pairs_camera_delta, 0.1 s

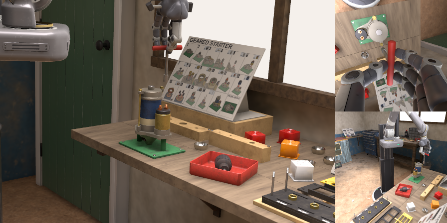R 0 -227 1902, -16 87 47, -40 -49 78, 9, tips 0 -18 175, 30 15 178, 0 15 178, -30 15 178. Base. Camera 1382, 5 -97 -23

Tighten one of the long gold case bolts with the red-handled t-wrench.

position x=+0 y=+0 z=+0 rotation rx=+0.0 ry=+0.0 rz=+0.1 grip=-9 thumb thumb_x=+0 thumb_y=+26 thumb_z=-13 index index_x=+0 index_y=-14 index_z=-6 middle middle_x=+0 middle_y=-15 middle_z=-6 ring ring_x=+0 ring_y=-13 ring_z=-5 | base forward=+0 left=+0 turn_left=+0.0
